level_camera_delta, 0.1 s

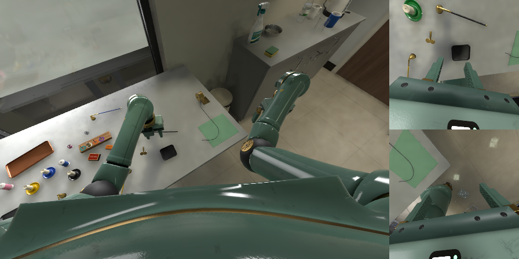R 328 575 380, 0 100 0, 100 0 8, 110. L -183 616 317, 0 100 0, 99 0 17, 48. Base. Camera 787, 0 87 49, 100 0 0

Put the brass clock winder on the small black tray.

R500520501500500500500 L500521499500500500500 B500500500
